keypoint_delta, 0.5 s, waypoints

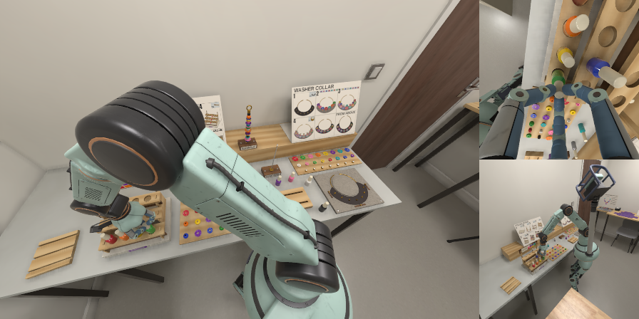R -357 613 212, -1 100 8, 1 -8 100, 11, tips 0 -14 145, 12 7 145, -11 6 145. Base. Head -43 49. Camera 1557, 0 75 66, 100 0 0

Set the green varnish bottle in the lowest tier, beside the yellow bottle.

R500514500500499512499501489t500507497i490493494m507498497 B500500500 E501500
